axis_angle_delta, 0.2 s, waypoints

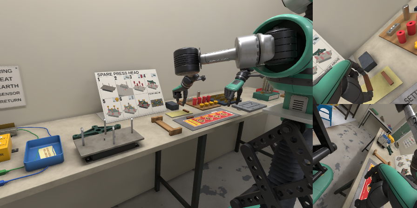R 308 -44 119, 1 0 -100, 0 100 0, 40, tips 15 9 125, 15 84 126, 6 43 74, -10 41 66, -22 39 60. L 564 121 78, 1 0 -100, -99 12 -1, 27, tips 15 -20 125, 15 -80 126, 7 -45 63, -10 -42 57, -21 -41 52. Base. Camera -264 884 424, 78 -54 -31, -56 -83 3

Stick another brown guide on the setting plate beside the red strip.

right position: 0.0 -4.7 -0.3; rotation: -0.59 0.78 0.23 0.4; gripper: 4.0; thumb: 0.0 0.1 0.0; index: 0.0 0.0 0.0; middle: 0.0 0.0 -0.1; ring: 0.0 0.0 -0.1; little: 0.0 0.0 -0.1
left position: -1.2 -2.8 2.6; rotation: 0.03 0.00 -1.00 14.9; gripper: 1.2; thumb: 0.1 -1.2 -0.2; index: 0.1 1.2 -0.1; middle: 0.0 0.0 0.0; ring: 0.0 0.0 0.0; little: 0.0 -0.1 -0.1
base: 0.0 0.0 0.0
